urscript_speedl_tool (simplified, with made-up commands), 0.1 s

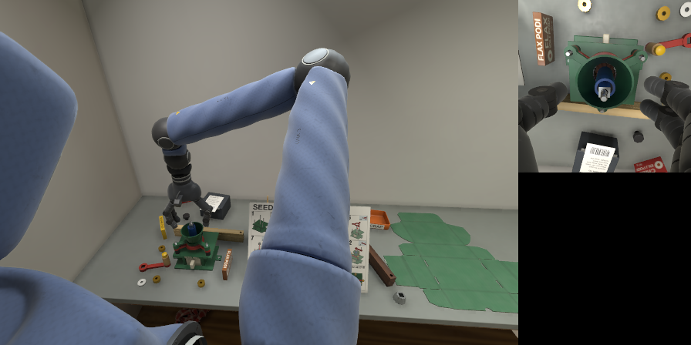R -253 604 668, 0 100 0, -100 0 7, 89, tips 0 -56 176, 15 56 178, -15 56 178. Base. Camera 798, 0 51 86, 100 1 0

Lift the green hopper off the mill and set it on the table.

speedl(in_tool([0.001, 0.000, 0.029, 0.00, 0.00, 0.00]), a=5)
rq_move(105)
set_thumb([0.000, 0.000, 0.000])
set_index([0.000, 0.000, 0.000])
set_middle([0.000, 0.000, 0.000])
set_base([0.000, 0.000, 0.00])
